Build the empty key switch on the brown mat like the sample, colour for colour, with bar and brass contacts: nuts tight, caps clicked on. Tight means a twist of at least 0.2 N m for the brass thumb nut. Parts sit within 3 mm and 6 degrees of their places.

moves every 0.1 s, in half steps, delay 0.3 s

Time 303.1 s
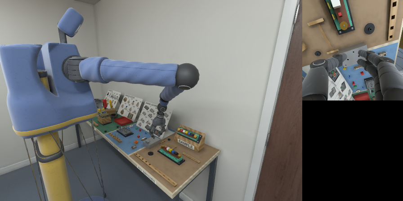C515 R510651531483598514408490462030t500473677i515525678m485525678e543518428

R427498578501494502500e507518597
R427496578503494500500e503518595
R428498575502494499500e501516594
R426504574500494500500e495520602
R432516571500494500500e491524597
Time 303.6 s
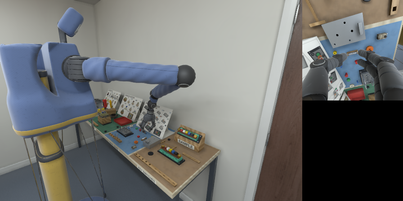C515 R491651551482598513410489457030t500473677i515525678m485525678e546520451

R449544554501494502500e487538574
R466568534501494502500
R483566514
R493552501502498499500
R500526497
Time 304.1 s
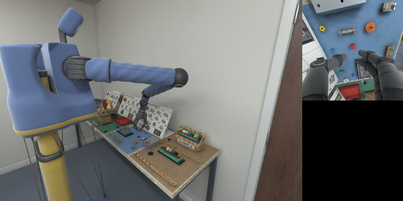C515 R474657570481598512413489452030t500473677i515525678m485525678e544527478

hold
hold
hold
R495512497
R495526494
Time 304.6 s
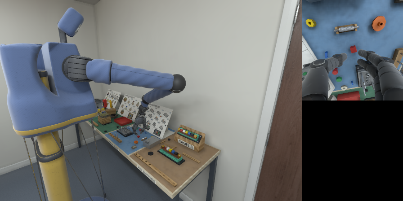C515 R472668572481597512414490450030t500473677i515525678m485525678e542535482

R495528494500502500500
R496520495
R497510497
hold
hold
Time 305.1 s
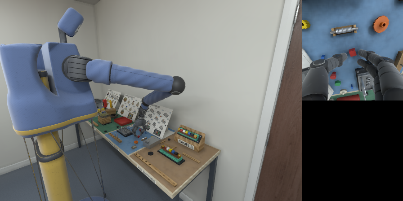C515 R471674571481597512414489451030t500473677i515525678m485525678e542538482

Rt500509500i500492500m500492500
Rt500512500i500489500m500489500
Rt500502499i500500501m500499500
Rt500504498i500497499m500497499
Rt500506497i500495498m500496498
Rt500508498i500493498m500494499
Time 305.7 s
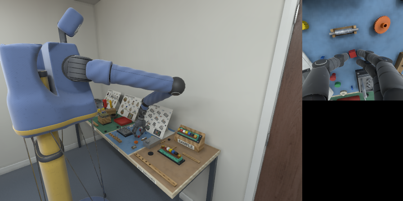C515 R471674571481597512414490451017t500480677i515519678m485520678e541539481

Rt500504500i500496499m500497500
Rt500500501i500497499m500501500
R497486500
R497468500t500501499m500501500e506476495
R499446498t500502499
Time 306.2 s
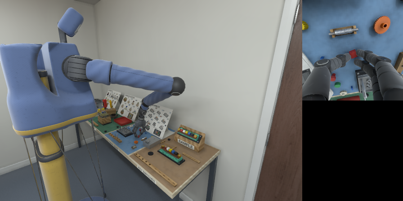C515 R471675571481597512414489451011t500484676i515519678m485514677e541539481

R503424495500502500500
R514416483500504500500t500503499i500496499
R528420465500504500500t500504499m500499500e515444440
R545442451500504500500i500495499m500498500e513452420
R559472436498504501500t500505499e507472407
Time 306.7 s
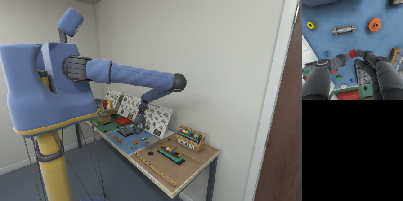C515 R472664570481597513413490451012t500482676i515519678m485516677e543532479

R567492427498504501500t500505498i500494498m500498499e504482394
R567498427500504500500t500504499m500499500
R568498426499504498500t500501500i500495499m500501501
R564498427497504500500i500496499
R565498428498504501500t500501499e487488405
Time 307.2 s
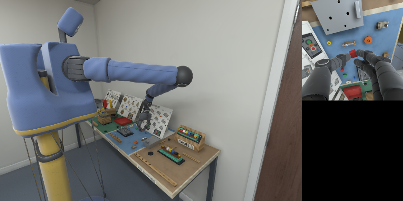C515 R486651556482597514411490455010t500484676i515519678m485514677e546521457

R567498427500504500500t500502499e483486404
R568496426499504498500e481488403
R567498427499504498500e479490410
R567498427499504498500e477492417
R567498427499504498500e475488421
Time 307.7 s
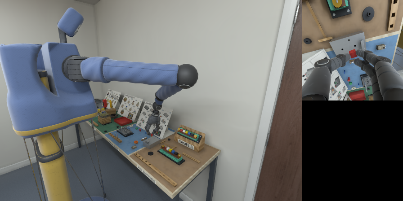C515 R505651535482597514410489459012t500483676i515519678m485515678e543518429

R564502430499504498500
R561510432499504498500
R547520447500504500500
R526530472
R509528489499502498500
